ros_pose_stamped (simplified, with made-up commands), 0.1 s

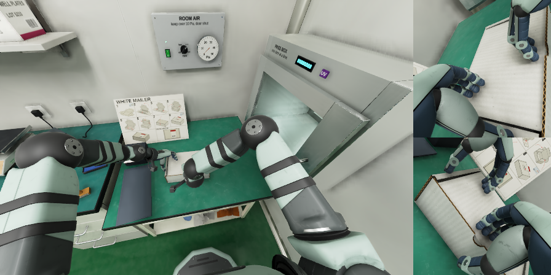R 488 28 871, 8 7 -99, 98 15 9, 44, tips 13 11 104, 17 67 106, 4 68 105, -10 68 102. L 569 107 876, -10 -15 -98, -69 73 -4, 70, tips 13 2 104, 18 -80 105, 3 -80 106, -10 -81 102. Base. Camera 135 -13 1492, 69 -12 -72, -17 -99 0
right_pose: {position: {x: 0.4885, y: 0.0278, z: 0.8707}, orientation: {x: 0.650, y: 0.758, z: 0.051, w: 0.007}}
right_gripper: {position: 0.0437}
right_thumb: {thumb_x: 0.0127, thumb_y: 0.0112, thumb_z: 0.1042}
right_index: {index_x: 0.0173, index_y: 0.0673, index_z: 0.1057}
right_middle: {middle_x: 0.0037, middle_y: 0.0679, middle_z: 0.1054}
right_ring: {ring_x: -0.0102, ring_y: 0.0685, ring_z: 0.1018}
left_pose: {position: {x: 0.5686, y: 0.1071, z: 0.8756}, orientation: {x: 0.367, y: -0.926, z: 0.050, w: 0.072}}
left_gripper: {position: 0.0699}
left_thumb: {thumb_x: 0.0128, thumb_y: 0.0021, thumb_z: 0.1043}
left_index: {index_x: 0.0178, index_y: -0.0804, index_z: 0.1049}
left_middle: {middle_x: 0.0028, middle_y: -0.0804, middle_z: 0.1056}
left_ring: {ring_x: -0.0103, ring_y: -0.0807, ring_z: 0.1024}
base: {forward: 0.0000, left: 0.0000, turn_left: 0.000}

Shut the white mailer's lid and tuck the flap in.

right_pose: {position: {x: 0.4885, y: 0.0277, z: 0.8701}, orientation: {x: 0.650, y: 0.758, z: 0.052, w: 0.007}}
right_thumb: {thumb_x: 0.0128, thumb_y: 0.0115, thumb_z: 0.1042}
right_middle: {middle_x: 0.0038, middle_y: 0.0680, middle_z: 0.1054}
right_ring: {ring_x: -0.0110, ring_y: 0.0692, ring_z: 0.1023}
left_pose: {position: {x: 0.5689, y: 0.1080, z: 0.8738}, orientation: {x: 0.369, y: -0.925, z: 0.048, w: 0.074}}
left_gripper: {position: 0.0690}
left_thumb: {thumb_x: 0.0127, thumb_y: 0.0018, thumb_z: 0.1043}
left_index: {index_x: 0.0178, index_y: -0.0805, index_z: 0.1048}
left_middle: {middle_x: 0.0023, middle_y: -0.0797, middle_z: 0.1058}
left_ring: {ring_x: -0.0103, ring_y: -0.0808, ring_z: 0.1023}
